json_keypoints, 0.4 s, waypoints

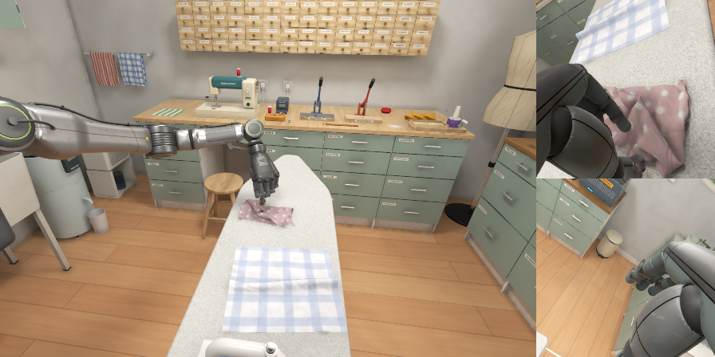R 709 45 1567, 0 0 -100, 100 0 0, 114, tips 18 -13 147, 25 124 148, 5 125 149, -15 125 145, -33 123 122. L 544 674 916, 0 -1 -100, -49 87 0, 18, tips 18 -31 148, 18 -81 149, 7 -52 89, -12 -48 79, -25 -47 71. Camera 686 -169 1469, -11 87 -48, 99 14 1
{"right": {"points": [709.0, 45.0, 1687.2, 641.6, 44.6, 1567.4, 775.8, 44.7, 1567.1], "thumb": [17.7, -12.6, 147.0], "index": [25.1, 124.1, 148.4], "middle": [4.7, 124.6, 149.1], "ring": [-14.9, 125.1, 144.7], "little": [-33.4, 122.9, 122.4]}, "left": {"points": [544.4, 674.5, 1035.9, 534.9, 690.4, 915.8, 553.6, 657.3, 916.0], "thumb": [18.0, -30.6, 147.9], "index": [18.0, -80.9, 149.1], "middle": [7.2, -51.9, 88.7], "ring": [-11.8, -47.7, 78.7], "little": [-25.3, -46.6, 71.2]}}

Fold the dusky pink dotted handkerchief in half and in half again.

{"right": {"points": [708.9, 44.7, 1687.1, 641.7, 44.6, 1567.2, 775.9, 44.7, 1567.1]}, "left": {"points": [543.7, 673.5, 1016.9, 533.8, 690.1, 896.9, 552.3, 656.3, 896.9], "thumb": [18.1, -30.2, 148.0], "index": [18.5, -81.6, 149.3], "middle": [7.1, -51.8, 88.7], "ring": [-11.8, -47.8, 78.8], "little": [-24.9, -46.6, 71.5]}}
